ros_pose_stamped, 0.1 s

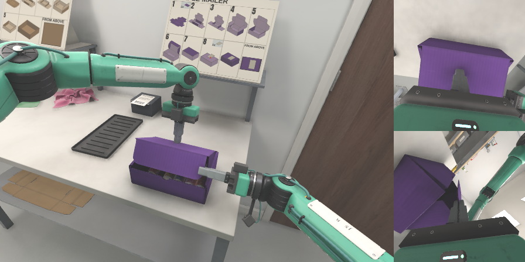R 560 -112 129, -2 100 0, -84 -2 54, 2. L 675 12 123, -24 -1 -97, 1 -100 1, 0. Base. Camera 172 -194 521, 80 23 -55, 31 -95 7
right_pose: {position: {x: 0.5603, y: -0.1122, z: 0.1288}, orientation: {x: -0.347, y: 0.615, z: 0.624, w: 0.334}}
right_gripper: {position: 0.0020}
left_pose: {position: {x: 0.6753, y: 0.0122, z: 0.1230}, orientation: {x: 0.993, y: 0.005, z: -0.120, w: 0.003}}
left_gripper: {position: 0.0000}
base: {forward: 0.0000, left: 0.0000, turn_left: 0.000}

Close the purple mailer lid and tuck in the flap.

right_pose: {position: {x: 0.5637, y: -0.1115, z: 0.1184}, orientation: {x: -0.399, y: 0.582, z: 0.590, w: 0.393}}
right_gripper: {position: 0.0000}
left_pose: {position: {x: 0.6713, y: 0.0111, z: 0.1159}, orientation: {x: 0.993, y: 0.005, z: -0.122, w: 0.003}}
base: {forward: -0.0002, left: 0.0000, turn_left: 0.000}
